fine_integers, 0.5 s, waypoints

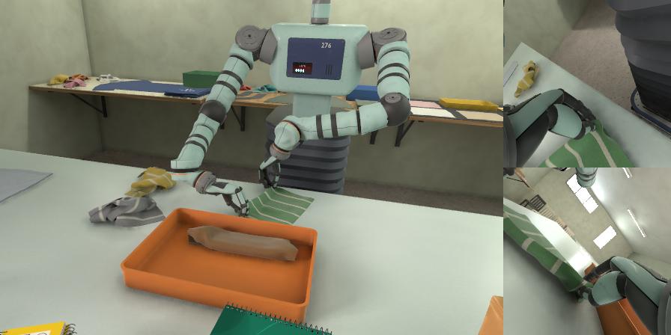R 525 -125 23, 11 52 -85, 17 83 53, 0, tips 15 39 102, 18 48 105, 2 40 103. L 315 -80 21, 5 25 -97, 19 95 26, 0, tips 11 -37 103, 17 -46 105, 1 -46 104. Base. Camera 1283 80 470, -90 -22 -37, -25 97 3
52508,-12514,2296,3008,29546,8397,0,1454,3867,10232,1786,4766,10525,213,3984,10254,31504,-7988,2140,3061,30771,4058,0,1121,-3666,10311,1721,-4626,10501,130,-4625,10437,0,0,0

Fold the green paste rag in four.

52500,-12833,2082,3007,29528,8461,0,1782,6682,8445,1598,2415,9277,419,3403,9908,31384,-8294,1901,3046,30752,4017,0,1778,-6692,8413,1628,-2409,9256,370,-3577,9866,-10,-2,-1
